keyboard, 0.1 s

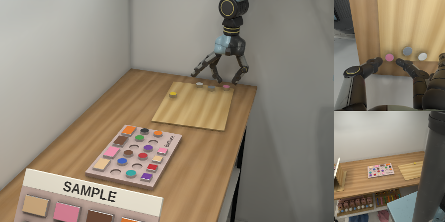R 249 639 1534, 1 100 0, -96 1 27, 34, tips 0 -30 176, 30 124 157, 0 28 178, -30 125 157. Camera 694, 1 46 89, 100 -3 0

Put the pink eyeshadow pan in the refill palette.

> f3 s1
